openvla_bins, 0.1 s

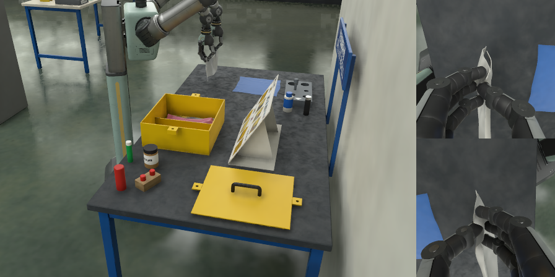R -13 -472 2325, -1 87 49, -95 -17 27, 1, tips 0 -13 143, 23 -4 145, 0 5 146, -23 -2 145. L 49 -564 2483, 0 87 49, 95 16 -28, 0, tips 0 -2 143, 23 -8 146, 0 -19 146, -23 -8 145. Base. Camera 912, 1 -87 -49

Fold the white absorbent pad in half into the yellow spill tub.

129 113 125 128 136 133 0 128 128 128 128 128 128 128 128 128 128 128 128 135 114 123 129 135 132 0 128 128 128 128 128 128 128 128 128 128 128 128 128 128 128
